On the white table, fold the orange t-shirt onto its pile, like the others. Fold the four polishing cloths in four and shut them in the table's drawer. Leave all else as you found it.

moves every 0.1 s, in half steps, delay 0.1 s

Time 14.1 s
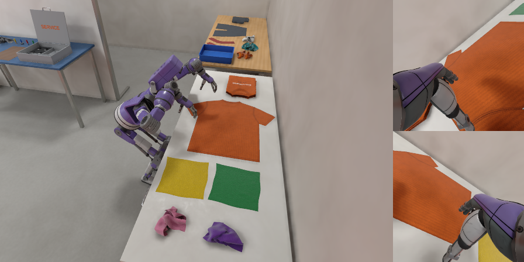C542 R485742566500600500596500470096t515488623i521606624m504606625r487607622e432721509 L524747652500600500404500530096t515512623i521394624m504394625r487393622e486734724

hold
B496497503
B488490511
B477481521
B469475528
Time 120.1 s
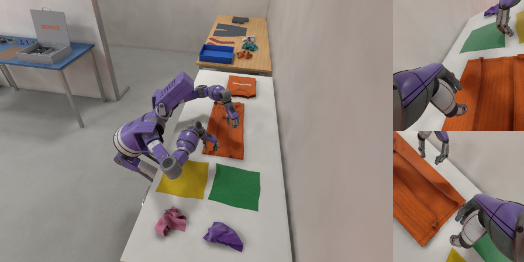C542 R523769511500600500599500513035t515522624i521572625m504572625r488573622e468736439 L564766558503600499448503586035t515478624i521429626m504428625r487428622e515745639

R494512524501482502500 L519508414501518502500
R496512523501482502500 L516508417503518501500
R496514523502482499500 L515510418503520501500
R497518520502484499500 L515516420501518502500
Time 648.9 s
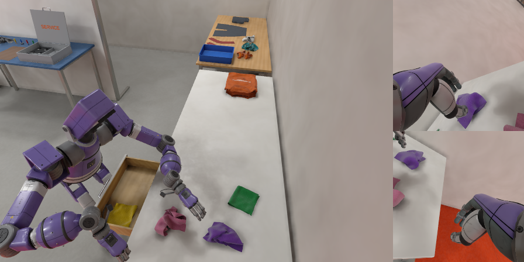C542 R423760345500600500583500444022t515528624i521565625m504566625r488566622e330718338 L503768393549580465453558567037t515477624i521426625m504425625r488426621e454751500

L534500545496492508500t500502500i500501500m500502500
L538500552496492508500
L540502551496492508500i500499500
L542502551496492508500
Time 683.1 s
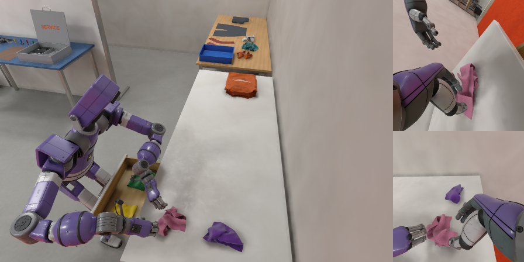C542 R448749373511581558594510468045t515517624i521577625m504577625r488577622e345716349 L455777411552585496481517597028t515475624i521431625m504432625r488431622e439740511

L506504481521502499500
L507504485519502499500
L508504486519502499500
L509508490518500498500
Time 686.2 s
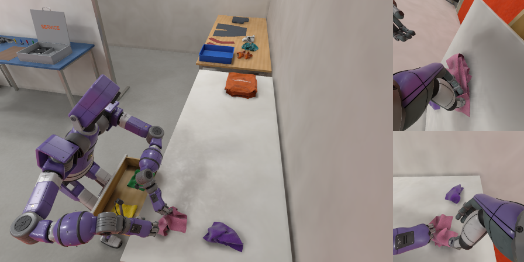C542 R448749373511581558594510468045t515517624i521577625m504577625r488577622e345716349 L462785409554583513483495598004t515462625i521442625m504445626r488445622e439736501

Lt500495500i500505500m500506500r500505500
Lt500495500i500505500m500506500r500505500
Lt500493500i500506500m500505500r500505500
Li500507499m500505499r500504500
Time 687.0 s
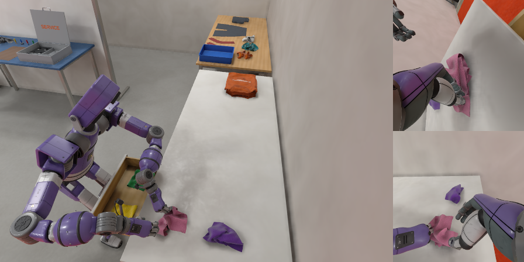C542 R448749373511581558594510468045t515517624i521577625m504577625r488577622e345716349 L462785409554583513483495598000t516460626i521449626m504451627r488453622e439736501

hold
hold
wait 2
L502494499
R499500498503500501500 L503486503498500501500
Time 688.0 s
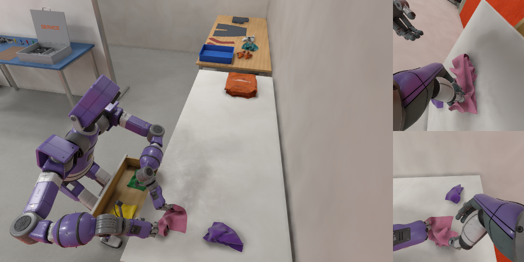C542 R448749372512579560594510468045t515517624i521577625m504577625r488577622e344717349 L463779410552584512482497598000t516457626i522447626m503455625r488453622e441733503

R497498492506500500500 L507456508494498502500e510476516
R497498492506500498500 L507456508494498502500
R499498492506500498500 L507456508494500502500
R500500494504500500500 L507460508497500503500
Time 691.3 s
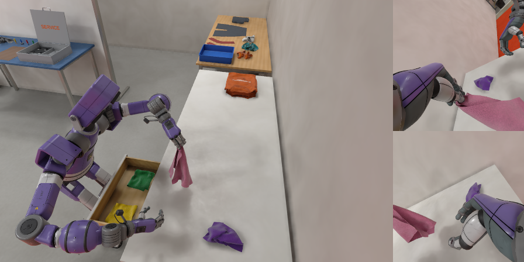C542 R452749389517541590595516475045t515517624i521577625m504577625r488577622e346723350 L480700449542590494461524589000t516457625i522447626m503455625r488453622e444701536

R513508546510500498500 L513456553494494502500
R513506542508500499500 L511462547496496500500
R510504533506500498500 L509472535496496500500
R506502523504500499500 L507482525e494492519
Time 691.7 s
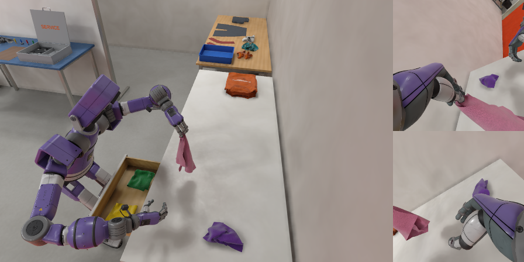C542 R455750398517535592596516476045t515517624i521577625m504577625r488577622e349726351 L482692459542590492458527587000t516457625i522447626m503455625r488453622e442699542

R503502509 L502490512e495490508
R501502504502500499500
hold
hold
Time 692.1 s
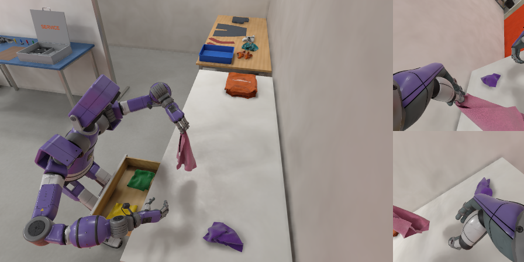C542 R456751399517534592596516476045t515517624i521577625m504577625r488577622e350727351 L482690461542590492457527586000t516456625i522447626m503455625r488453622e441698544

hold
hold
hold
hold
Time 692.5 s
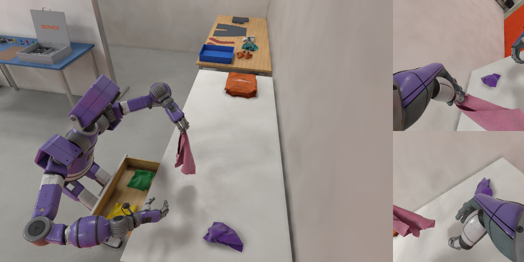C542 R456751399517534592596516476045t515517624i521577625m504577625r488577622e350727351 L482690461542590492457527586000t516456625i522447626m503455625r488453622e441698544

hold
hold
hold
hold
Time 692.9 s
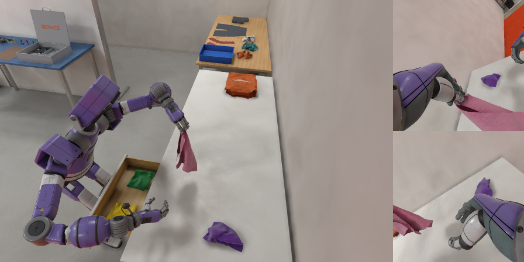C542 R456751399517534592596516476045t515517624i521577625m504577625r488577622e350727351 L482691461542590492457527586000t516456625i522447626m503455625r488453622e442698544

hold
hold
hold
hold
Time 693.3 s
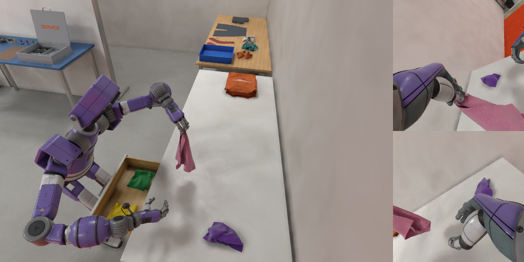C542 R456751399517534592596516476045t515517624i521577625m504577625r488577622e350727351 L482691461542590492457527586000t516456625i522447626m503455625r488453622e442698544

hold
hold
hold
hold
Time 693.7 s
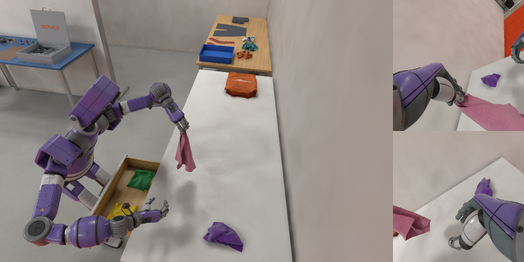C542 R456751399518534592596516476045t515517624i521577625m504577625r488577622e350727351 L482691461542590492457527586000t516456625i522447626m503455625r488453622e442698544

hold
hold
hold
hold
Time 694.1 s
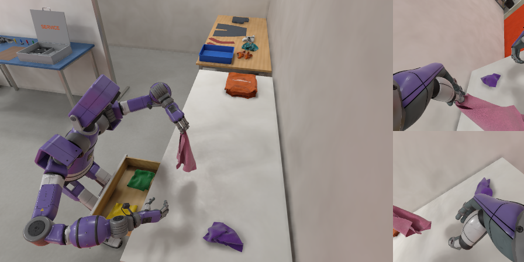C542 R456751399518534592596516476045t515517624i521577625m504577625r488577622e350727351 L482691461542590492457527586000t516456625i522447626m503455625r488453622e442698544

hold
hold
hold
hold
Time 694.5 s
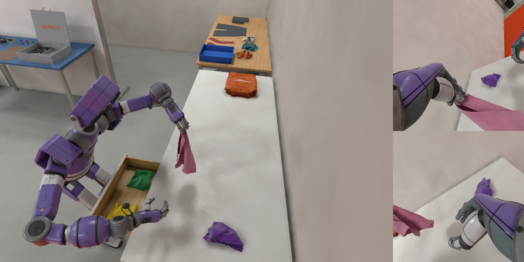C542 R456751399518534592596516476045t515517624i521577625m504577625r488577622e350727351 L482691461542590492457527586000t516456625i522447626m503455625r488453622e442698544

hold
hold
hold
hold
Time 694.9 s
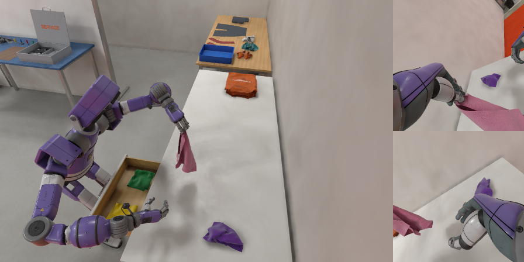C542 R456751399518534592596516476045t515517624i521577625m504577625r488577622e350727351 L482691461542590492457527586000t516456625i522447626m503455625r488453622e442698544

hold
hold
hold
hold
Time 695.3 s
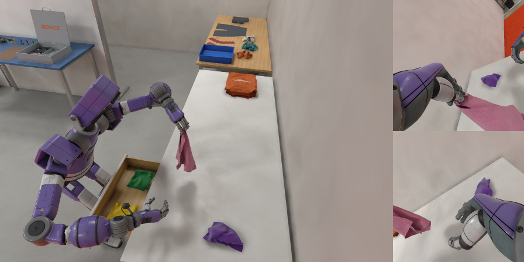C542 R456751399518534592596516476045t515517624i521577625m504577625r488577622e350727351 L482691461542590492457527586000t516456625i522447626m503455625r488453622e442698544

hold
hold
hold
hold
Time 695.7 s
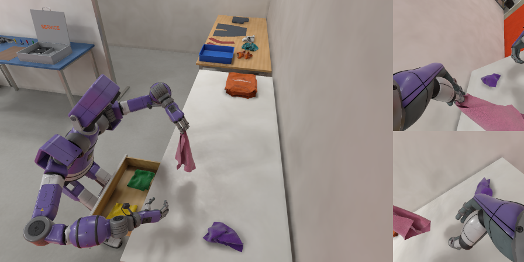C542 R456751399518534592596516476045t515517624i521577625m504577625r488577622e350727351 L482691461542590492457527586000t516456625i522447626m503455625r488453622e442698544

hold
hold
hold
hold
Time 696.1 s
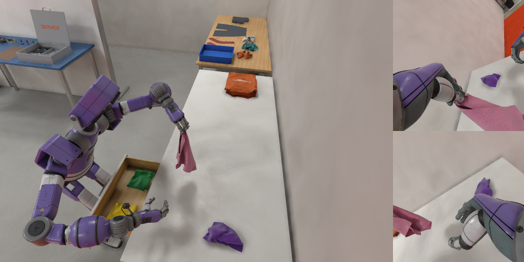C542 R456751399518534592596516476045t515517624i521577625m504577625r488577622e350727351 L482691461542590492457527586000t516456625i522447626m503455625r488453622e442698544

hold
hold
hold
hold
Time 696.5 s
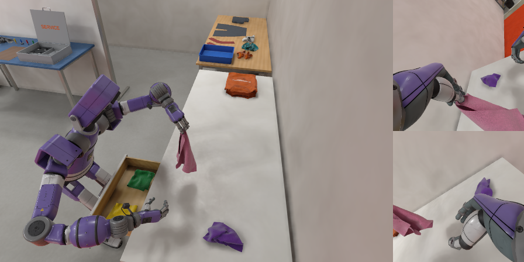C542 R456751399518534592596516476045t515517624i521577625m504577625r488577622e350727351 L482691461542590492457527586000t516456625i522447626m503455625r488453622e442698544

hold
hold
hold
hold
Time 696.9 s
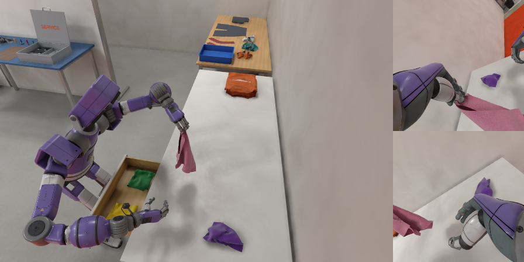C542 R456751399518534592596516476045t515517624i521577625m504577625r488577622e350727351 L482691461542590492457527586000t516456625i522447626m503455625r488453622e442698544

hold
hold
hold
hold
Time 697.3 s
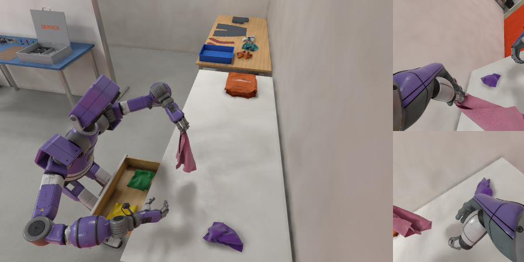C542 R456751399518534592596516476045t515517624i521577625m504577625r488577622e350727351 L482691461542590492457527586000t516456625i522447626m503455625r488453622e442698544

hold
hold
hold
hold
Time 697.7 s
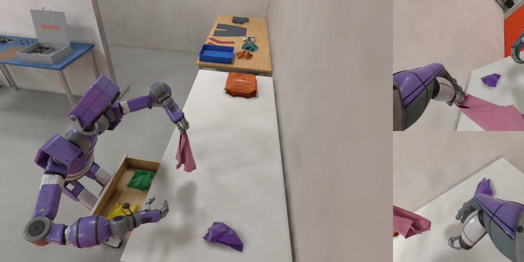C542 R456751399518534592596516476045t515517624i521577625m504577625r488577622e350727351 L482691461542590492457527586000t516456625i522447626m503455625r488453622e442698544

hold
hold
hold
R503500509t500503500i500497500m500496500r500497500
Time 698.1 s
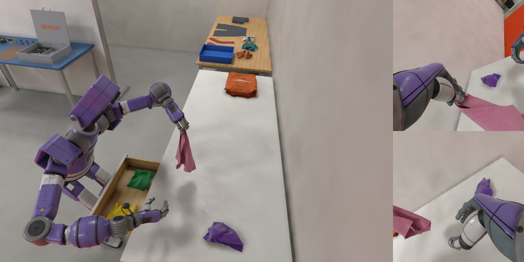C542 R456751399518534592596516476045t515517624i521577625m504577625r488577622e350727351 L482691461542590492457527586000t516456625i522447626m503455625r488453622e442698544

R507498519499502498500t500506500i500498500m500499500
R511498530t501514498i500494499m500496499r500497500
R513498540499502496500t500502500i500499500m500499500
R517498551498502494500t500497500
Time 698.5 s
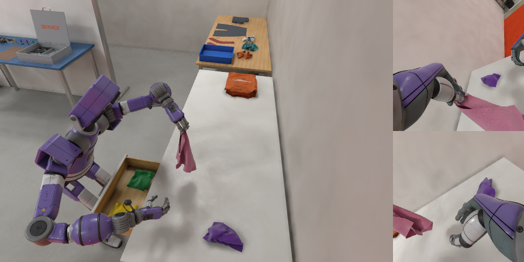C542 R458750405519534592596514475031t516527624i521572625m504574625r488574622e352727351 L482691461542590492457527586000t516456625i522447626m503455625r488453622e442698544

R519498557498502494500i500501501e529496504
R520496559500502494500e534492505
R520496559500502494500t500499500
R520498559498502494500
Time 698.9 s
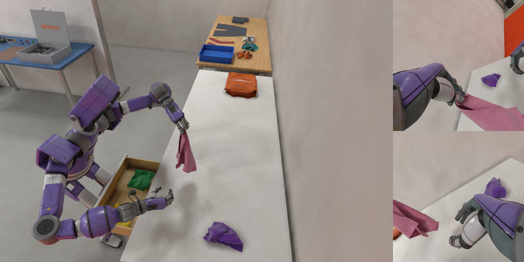C542 R462750417522534591596510473038t515520624i521573626m504574625r488574622e359726352 L482691461542590492457527586000t516456625i522447626m503455625r488453622e441698544

R521498558498502494500
R521498558498502494500
R520498559498502494500 L500500500498500501500
R520496559498502494500
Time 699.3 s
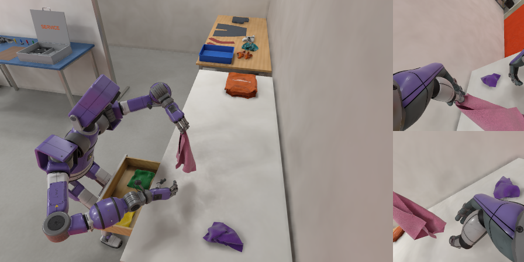C542 R466749430524535591596505473038t515520624i521573626m504574625r488574622e368725355 L482691461542590492457528586000t516456625i522447626m503455625r488453622e442698544

R519498557500502494500
R519498551
R516498543499502496500
R512498532499502496500
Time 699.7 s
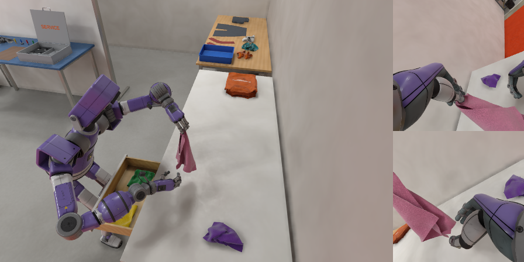C542 R470749442526534590596502472038t515520624i521573626m504574625r488574622e374736361 L482691461542590492457528586000t516456625i522447626m503455625r488453622e441698544

R508498523
R506498511499502498500
hold
hold
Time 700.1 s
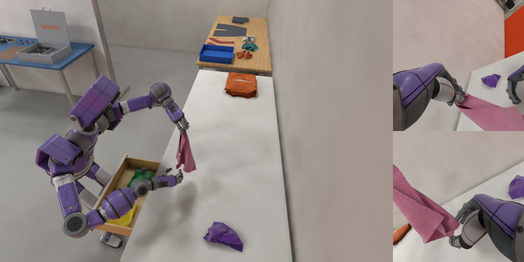C542 R472749445528534590596500471038t515520624i521573626m504574625r488574622e376739363 L482691461542590492457528586000t516456625i522447626m503455625r488453622e441698544

hold
R500502504
R501504508
R504506516
R506508521
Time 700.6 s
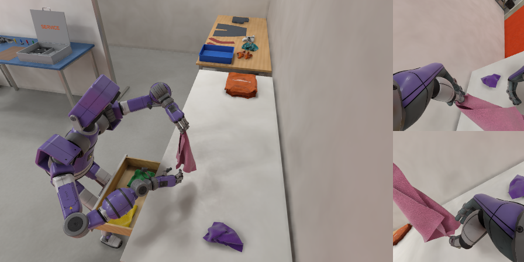C542 R472749446528534590596500470038t515520624i521573626m504574625r488574622e377740364 L482691461542590492457528586000t516456625i522447626m503455625r488453622e441698544

R506510523
R506508523
R506508523
R505510526
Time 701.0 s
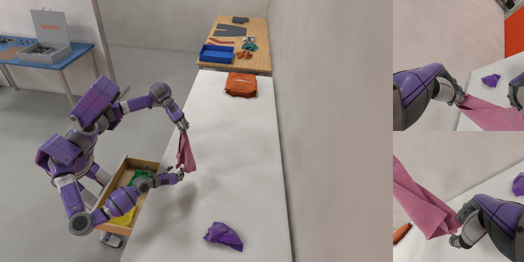C542 R473751451528534590596500471038t515520624i521573626m504574625r488574622e379744368 L482691461542590492457528586000t516456625i522447626m503455625r488453622e441698544

R505510526
R506508523
R504506518500498500500
R502504512
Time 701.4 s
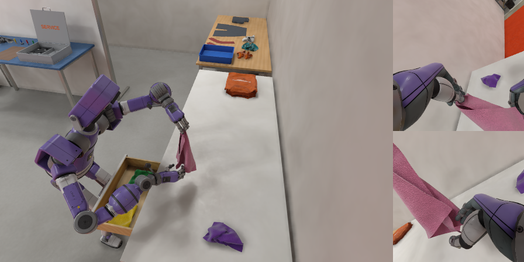C542 R474753456527534590596500471038t515520624i521573626m504574625r488574622e382747371 L482691461542590492457528586000t516456625i522447626m503455625r488453622e441698544

hold
hold
hold
hold
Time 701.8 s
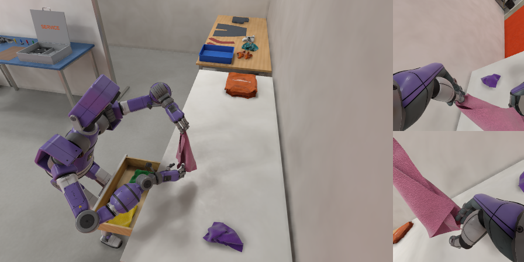C542 R475753457527534590596500471038t515520624i521573626m504574625r488574622e382747371 L482691461542590492457528586000t516456625i522447626m503455625r488453622e441698544

hold
hold
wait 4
Rt500501500i500498500m500498500r500498500
Rt500505500i500494500m500495500r500495500
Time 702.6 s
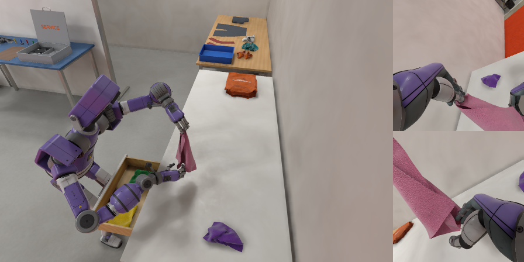C542 R475753457527534590596500471038t515520624i521573626m504573625r488574622e382747371 L482691461542590492457528586000t516456625i522447626m503455625r488453622e441698544

Rm500495500r500495500
Rt500504500i500494500m500495500r500495500
Rt500504500i500494500m500495500r500495500
Ri500494500m500495500r500495500
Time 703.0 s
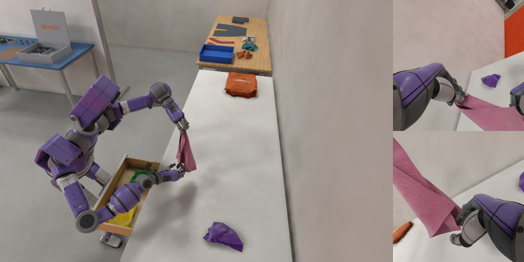C542 R475753457527534590596500471026t515525624i521566626m504567625r488567622e382747371 L482691461542590492457528586000t516456625i522447626m503455625r488453622e441698544

Rt500504500i500494500m500495500r500494500
Rt500504500i500494500m500495500r500494500
Rt500504500i500494500m500495500r500494500
Rt500504500i500494500m500495500r500494500
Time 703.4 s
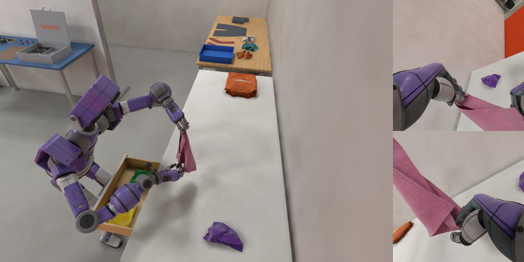C542 R475753457527534590596500471015t515530624i521558626m504561625r488560622e382747371 L482691461542590492457528586000t516456625i522447626m503455625r488453622e441698544

Rt500504500i500493500m500495500r500494500
Rt500504500i500493500m500495500r500494500
Rt500505500i500495499m500495500r500494500
Rt499505500i500496499m500495500r500495500
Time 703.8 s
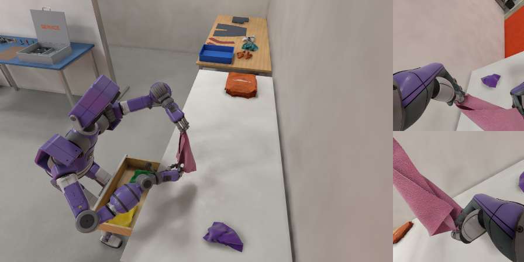C542 R475753457527534590596500471003t516535624i521550626m504555626r488553622e382747371 L482691461542590492457528586000t516456625i522447626m503455625r488453622e441698544

Rt499505500i500496499m500494500r500494500
Rt500506500m500494500
Rt500507500m500495500
Rt500508499
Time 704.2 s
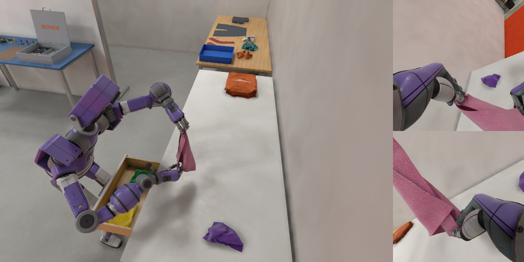C542 R475753457527534590596500471000t515537626i522550626m504549626r488547622e382747371 L482691461542590492457528586000t516456625i522447626m503455625r488453622e441698544

Rt501509498m500498499
Rt502522492i498488495m500493496
Rt504534484i497480491m501489494
Rt505539478i497477488m501488492
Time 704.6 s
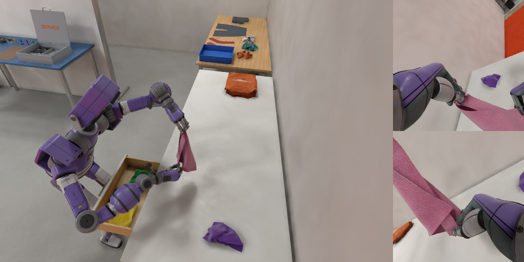C542 R475753457527534590596500471000t514540625i521550626m503547626r488547622e382747371 L482691461542590492457528586000t516456625i522447626m503455625r488453622e441698544

Ri497477488m502489493
Rt505537480
hold
Rt505536480m501489494
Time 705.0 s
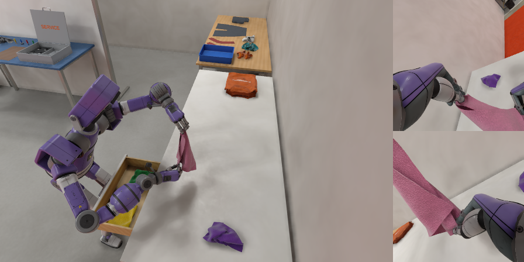C542 R475753457527534590596500471000t515542624i521549625m504547625r488547622e382747371 L482691461542590492457528586000t516456625i522447626m503455625r488453622e441698544

hold
hold
hold
hold
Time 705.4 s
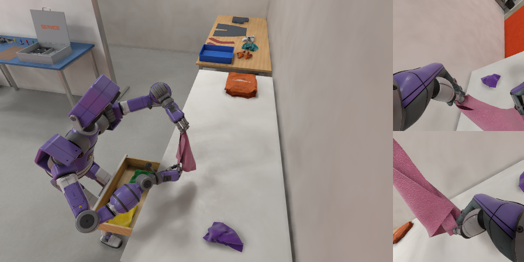C542 R475753457527534590596500471000t515542624i521549625m504547625r488547622e382747371 L482691461542590492457528586000t516456625i522447626m503455625r488453622e441698544

hold
hold
hold
hold
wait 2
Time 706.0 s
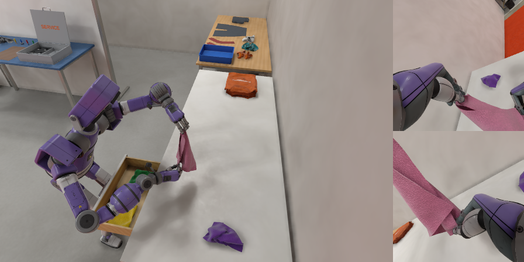C542 R475753457527534590596500471000t515542624i521549625m504547625r488547622e382747371 L482691461542590492457528586000t516456625i522447626m503455625r488453622e441698544

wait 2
R500500494498500501500 L499500503501498502500
R498498488494500502500 L500500504499496503500
R498494482490498502500 L498502507495492504500
R497492475488498502500 L495502510494488507500
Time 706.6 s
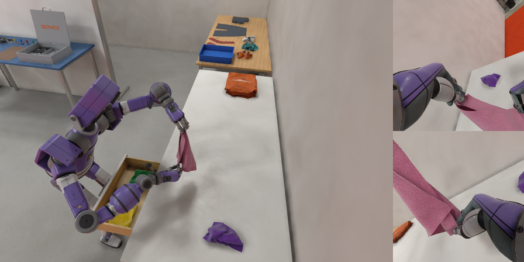C542 R474753455526537589596500472000t515542624i521549625m504547625r488547622e382744369 L482691461541591492455528585000t516456625i522447626m503455625r488453622e441698544

R497490469486498503500e501450474 L494504513495486508500
R496488465485496506500e500444472 L492504514495486508500
R496486467483496506500e497446475 L492506514493486509500
R497484469482496504500 L492508514493484509500
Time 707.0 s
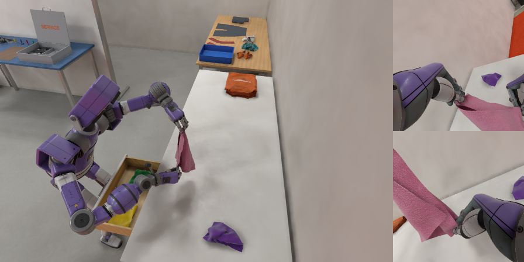C542 R473751448523547585597500474000t515542624i522550625m504547625r488547622e382734364 L481692464536593491445529579000t516456625i522447627m503455625r488453622e441699547

R497484469482496504500 L490508512493484509500
R496486467482496504500 L490508512493484509500
R497484469482496504500 L489508510495486508500
R498482471482496504500 L489510510495486508500
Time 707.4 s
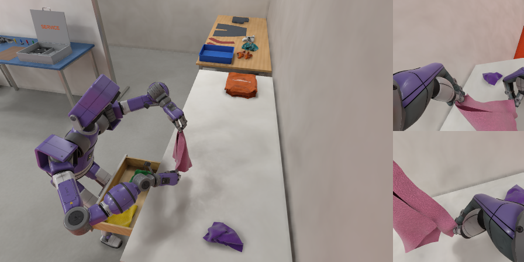C542 R472748441519558579597499476000t514543624i522550625m504547626r488547622e381725361 L478693467531595490435529570000t516456625i522447627m503455625r488453622e440700549

R499482473482496504500 L489510510495484508500
R499482473482496504500 L488510513495484510500
R498480471482494502500 L485512512495486510500
R500478470482494502500 L485514512495486508500
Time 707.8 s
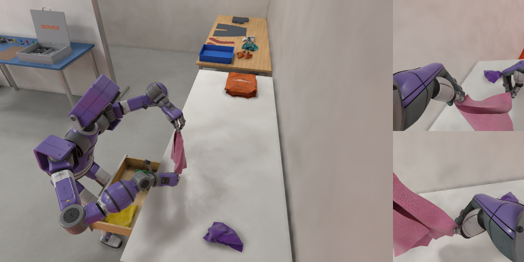C542 R472745435515568571598499479000t514543624i522550626m504545625r488547622e381718360 L476696469526596489425527561000t516456625i522447627m503455625r488453622e439700550

R500478472482496504500 L485516512496486508500
R500478472481496505500 L485516512497484510500
R501478474482496502500 L484516510495484510500
R502476476482494502500 L484518510495484508500
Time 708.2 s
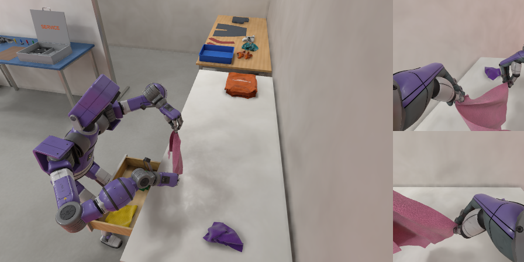C542 R472740429511578562599500483000t514543624i522550626m504545624r488547622e381713359 L472699472521597489418524551000t516456625i522447627m503455625r488453622e439701552

R503476480480494503500 L484518508496486508500
R502476482480496503500 L484518508496486508500
R503476486482496504500 L483520506495484510500
R504476488482494504500 L481520505497484510500
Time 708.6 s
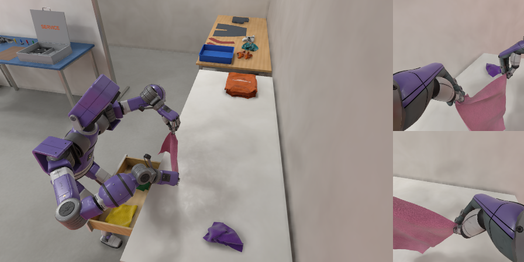C542 R472736424507586551599499487000t515544624i522551626m504545624r488547622e383708360 L468703473516598487411520541000t516455625i522447627m503455625r488453622e438703553

R505476490482494502500 L482520502496486508500
R505476490482494502500 L482520502496486508500
R505474492482494504500 L482522504498486507500
R506474493482496504500e516466515 L481524505498488507500e498500505
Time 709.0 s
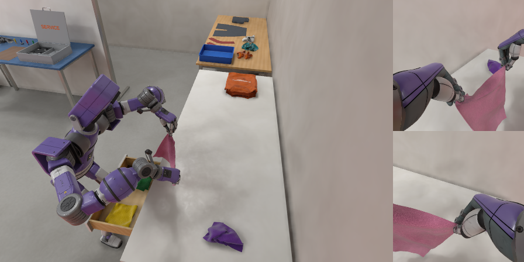C542 R473731421503592539600500491000t515544624i522551626m504545624r488547622e386703363 L464708474512598486406516530000t516455625i522446627m503455625r488453622e439704553

R506476493482496502500 L481524505496486508500e493490511
R506472493482494502500 L481524505496486506500e492488514
R505472496482494504500 L480524503498486505500e496494508
R505476496482494504500 L480526503498486507500e496492508
